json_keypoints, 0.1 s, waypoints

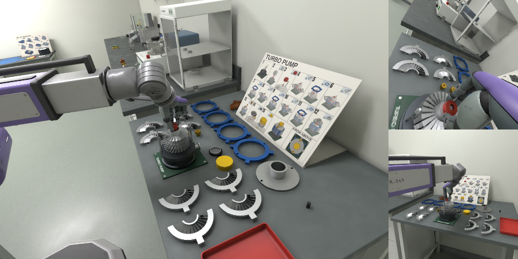R 640 -192 151, 0 0 -100, 71 70 0, 20, tips 15 30 122, 24 64 123, 6 64 122, -8 30 72, -17 31 63. Base. Camera 401 -760 516, 41 73 -54, 83 -54 -11
{"arm": {"points": [639.7, -192.0, 270.8, 625.9, -206.0, 150.8, 654.2, -178.3, 150.9], "thumb": [15.3, 29.6, 121.6], "index": [24.3, 64.0, 123.1], "middle": [5.8, 64.3, 122.2], "ring": [-8.4, 29.6, 72.2], "little": [-16.8, 31.1, 63.0]}, "base": [0.0, 0.0, 0.000]}

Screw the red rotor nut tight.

{"arm": {"points": [639.7, -191.0, 271.7, 627.9, -193.1, 151.7, 651.5, -190.1, 151.6], "thumb": [17.4, 46.3, 115.5], "index": [22.3, 53.4, 121.1], "middle": [6.0, 56.9, 119.3], "ring": [-8.3, 28.3, 67.2], "little": [-15.8, 30.5, 59.1]}, "base": [-0.1, 0.6, 0.000]}
